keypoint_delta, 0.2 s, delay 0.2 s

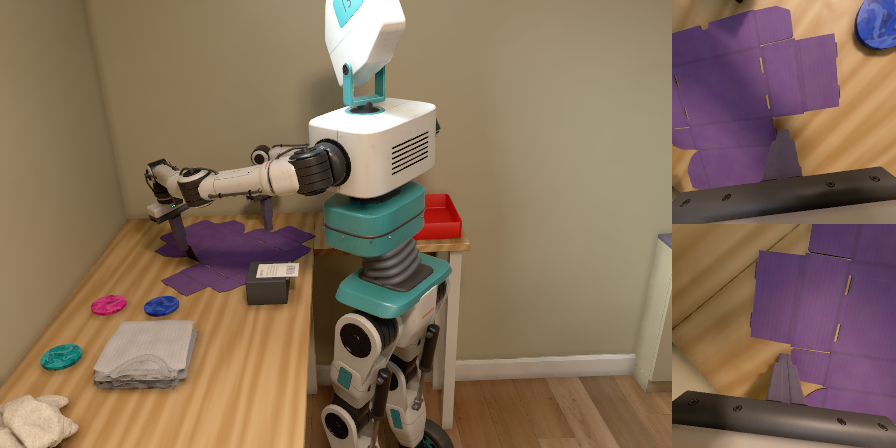R -267 861 1918, 1 100 1, -69 1 -72, 0. L -501 808 1673, 10 99 11, -69 15 -71, 0. Base. Camera 873, -1 41 91, 100 4 0

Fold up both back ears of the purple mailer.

R499503498502500502496500496 L513537514539489542537480540 B500500500
